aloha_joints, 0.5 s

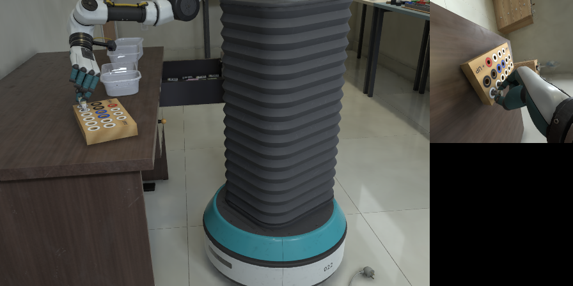R joints 42 1 58 41 -76 -106, 637 -127 788, 47 3 -88, -6 100 0, 2, tips 16 35 124, 16 59 125, 7 45 63, -10 43 56, -22 42 51. Torso joints 343. Base. Camera 977 961 1141, -53 -73 -42, -80 60 -3
[0.729, 0.011, 1.016, 0.708, -1.329, -1.844, 0.03, 0.016, 0.035, 0.124, 0.016, 0.059, 0.125, 0.007, 0.045, 0.063, -0.010, 0.043, 0.056, -0.022, 0.042, 0.051, 0.343, 0.000, 0.000, 0.000]

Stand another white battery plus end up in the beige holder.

[0.723, 0.011, 1.094, 0.698, -1.385, -1.795, 0.09, 0.016, 0.030, 0.124, 0.016, 0.063, 0.125, 0.007, 0.044, 0.066, -0.010, 0.043, 0.058, -0.022, 0.041, 0.052, 0.343, 0.000, 0.000, 0.000]
